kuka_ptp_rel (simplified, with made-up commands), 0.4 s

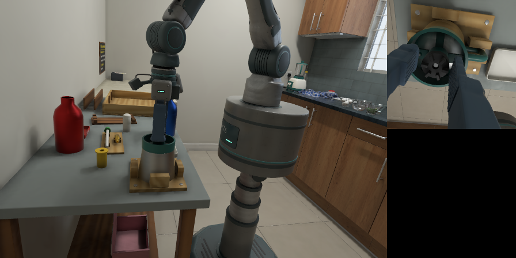R joints -24 35 111 0 35 -141, 498 204 953, -1 -1 -100, -27 -96 1, 45. Torso joints 254. Base. Camera 633 806 1171, -35 -89 -31, -94 33 12

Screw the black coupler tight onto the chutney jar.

PTP_REL {A1 -0.21, A2 0.23, A3 -0.48, A4 -0.06, A5 -0.01, A6 -5.35}
GRIP(29.1)
